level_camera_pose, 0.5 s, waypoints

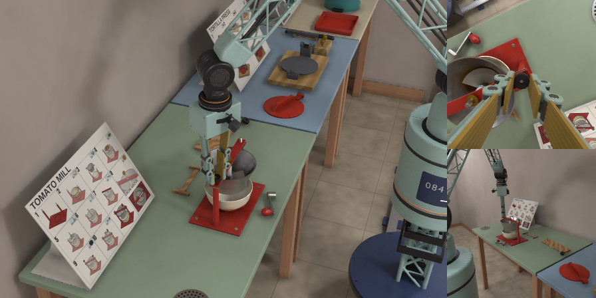R -21 1062 1342, 0 100 0, -79 0 -61, 28. Base. Camera 1270, 0 59 81, 100 0 0
R495766586500600500421500439028 B500500500

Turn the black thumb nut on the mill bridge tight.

R495766585500600500401500515017
